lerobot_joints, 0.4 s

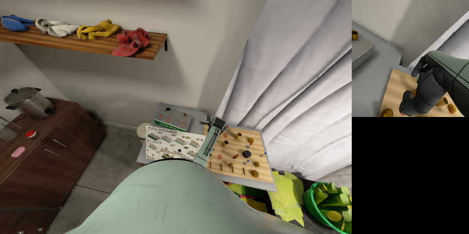R joints 35 16 86 6 -66 -8, 599 -301 940, 1 0 -100, 89 -46 1, 27, tips 22 24 129, 22 87 131, 8 52 89, -13 49 80. Torso joints 793. Base. Camera 104 30 1767, 60 -6 -80, -7 -100 2
{"j1.pos": 35.5, "j2.pos": 16.0, "j3.pos": 86.0, "j4.pos": 6.3, "j5.pos": -65.7, "j6.pos": -8.5, "grip.pos": 23, "thumb_x.pos": 22.5, "thumb_y.pos": 24.0, "thumb_z.pos": 129.2, "index_x.pos": 22.4, "index_y.pos": 87.5, "index_z.pos": 130.7, "middle_x.pos": 7.8, "middle_y.pos": 52.5, "middle_z.pos": 89.4, "ring_x.pos": -13.4, "ring_y.pos": 48.6, "ring_z.pos": 79.5, "t1.pos": 793.2, "forward.pos": 0.0, "left.pos": 0.0, "turn_left.pos": 0.0}

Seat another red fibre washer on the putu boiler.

{"j1.pos": 45.4, "j2.pos": 9.4, "j3.pos": 94.1, "j4.pos": 9.5, "j5.pos": -68.4, "j6.pos": -14.2, "grip.pos": 23, "thumb_x.pos": 22.5, "thumb_y.pos": 23.9, "thumb_z.pos": 129.2, "index_x.pos": 22.5, "index_y.pos": 87.5, "index_z.pos": 130.7, "middle_x.pos": 7.8, "middle_y.pos": 52.5, "middle_z.pos": 89.5, "ring_x.pos": -13.4, "ring_y.pos": 48.5, "ring_z.pos": 79.3, "t1.pos": 793.2, "forward.pos": 0.0, "left.pos": 0.0, "turn_left.pos": 0.0}
